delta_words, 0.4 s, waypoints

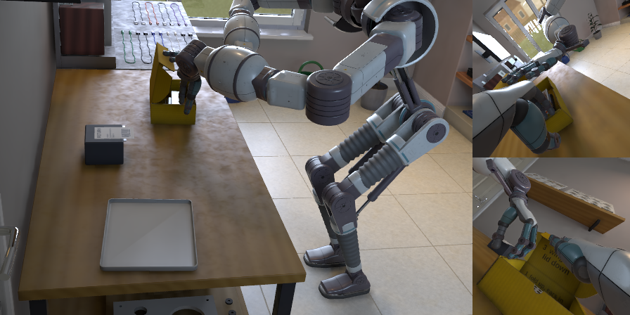R -112 781 1937, -67 66 -34, -58 -75 -31, 37, tips 72 128 92, 38 176 120, 6 193 121. L -91 784 1780, -11 99 9, 13 10 -99, 42, tips 21 -27 153, 30 -90 155, 6 -89 154. Base. Camera 1633, 4 48 88, 100 -9 0

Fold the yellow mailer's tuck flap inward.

R right 5 up 38 away 6 tipaway 2 tipright 4 close 5t500500500i500500500m500489513 L down 10 near 1 tipnear 1 tipright 1 open 3t500500500i500502500m500493504 B500500500
